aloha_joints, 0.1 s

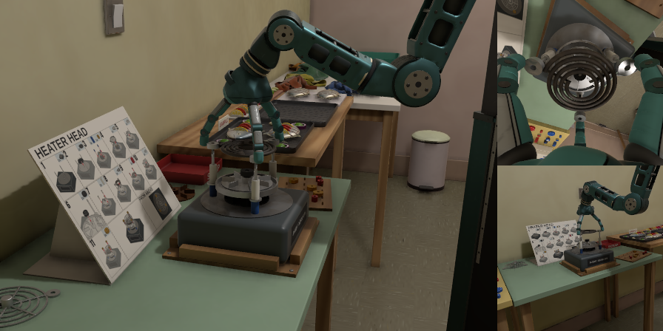R joints 24 12 106 -11 -80 -165, 457 -189 208, 0 0 -100, -76 65 0, 148, tips 0 -93 147, 80 46 147, -80 46 148. Torso joints 839. Base. Camera 908 832 517, -39 -87 -30, -91 40 1
[0.417, 0.211, 1.850, -0.191, -1.390, -2.879, 1.00, 0.000, -0.093, 0.147, 0.080, 0.046, 0.147, -0.080, 0.046, 0.148, 0.839, 0.000, 0.000, 0.000]

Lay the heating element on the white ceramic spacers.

[0.417, 0.208, 1.841, -0.191, -1.377, -2.876, 1.00, 0.001, -0.084, 0.150, 0.064, 0.037, 0.154, -0.064, 0.039, 0.154, 0.840, 0.000, 0.000, 0.000]
